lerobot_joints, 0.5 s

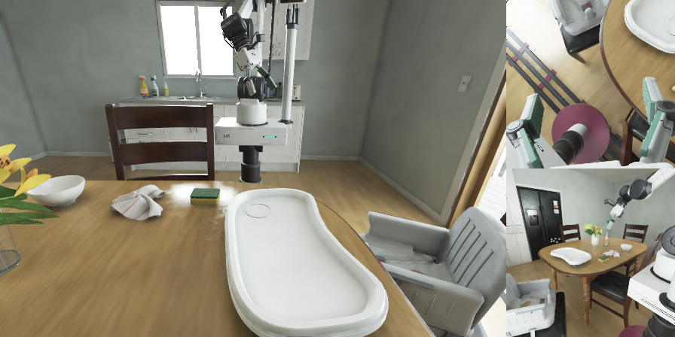R joints 10 -14 120 30 82 117, 432 50 1121, 23 46 -86, 78 -61 -11, 114. Torso joints 333. Camera 1332 12 1163, -93 0 -37, 0 100 2
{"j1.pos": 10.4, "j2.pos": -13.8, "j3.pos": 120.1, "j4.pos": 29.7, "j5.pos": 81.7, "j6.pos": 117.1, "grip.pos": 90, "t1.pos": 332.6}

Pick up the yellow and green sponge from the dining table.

{"j1.pos": 4.1, "j2.pos": -2.0, "j3.pos": 131.0, "j4.pos": -4.2, "j5.pos": 63.9, "j6.pos": 105.6, "grip.pos": 76, "t1.pos": 332.6}
